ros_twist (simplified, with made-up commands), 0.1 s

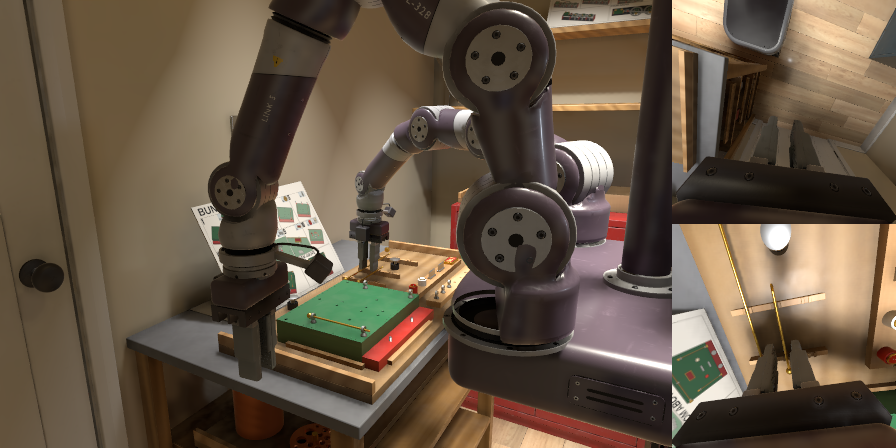R 559 -413 67, 3 0 -100, -100 1 -3, 22. L 340 274 179, -1 0 -100, -11 99 0, 20. Base. Camera -47 684 494, 52 -82 -24, -84 -54 -3

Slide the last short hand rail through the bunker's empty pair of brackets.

right_twist: {linear: {x: 0.002, y: 0.002, z: -0.026}, angular: {x: 0.00, y: 0.01, z: 0.04}}
right_gripper: {position: 0.022}
left_twist: {linear: {x: 0.000, y: 0.000, z: 0.000}, angular: {x: 0.00, y: 0.00, z: 0.00}}
left_gripper: {position: 0.020}
cmd_vel: {linear: {x: 0.000, y: 0.000}, angular: {z: 0.00}}
